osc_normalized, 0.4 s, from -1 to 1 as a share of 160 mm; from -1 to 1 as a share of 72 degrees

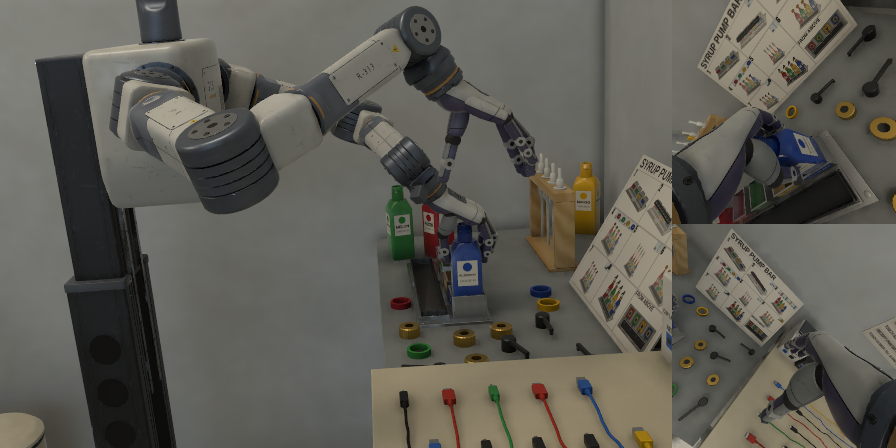R 560 -280 352, 0 0 -100, 98 17 0, 96, tips 15 -12 123, 21 106 124, 4 106 125, -13 107 122, -28 104 102. L 566 41 121, 1 16 -99, -100 3 0, 51, tips 15 -13 124, 21 -79 126, 4 -80 126, -13 -80 122, -28 -81 110. Base. Camera 405 -1388 587, -6 96 -26, 100 3 -9

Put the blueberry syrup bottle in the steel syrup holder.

[0.000, 0.000, 0.000, 0.000, 0.000, 0.000, -1.00, 0.000, 0.000, 0.000, 0.000, 0.000, 0.000, 0.000, 0.000, 0.000, 0.000, 0.000, 0.000, 0.000, 0.000, 0.000, -0.005, 0.003, -0.007, 0.004, 0.005, 0.000, -0.58, 0.007, 0.085, -0.006, 0.001, -0.098, 0.001, 0.000, -0.090, 0.001, 0.000, -0.070, -0.011, 0.006, -0.039, 0.000, 0.000, 0.000, 0.000]
